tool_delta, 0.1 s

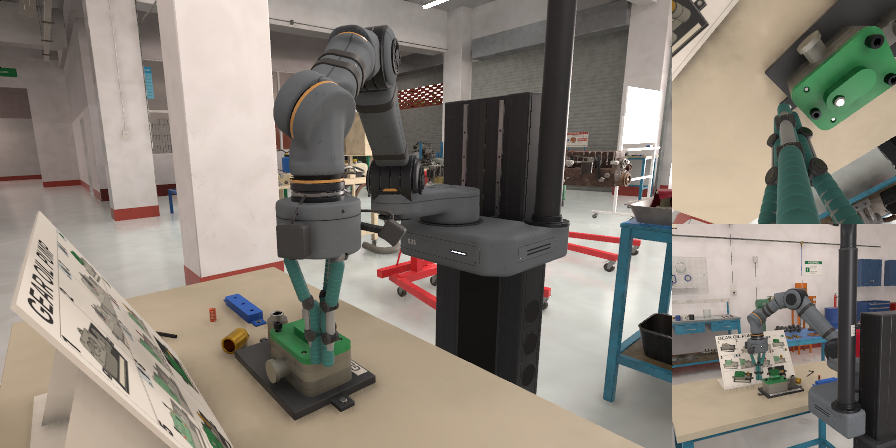R -23 259 470, 0 100 0, -59 0 81, 2. Base. Camera 1139, -1 19 98, 100 3 0

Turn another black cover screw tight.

R488500500500500500498 B500500500
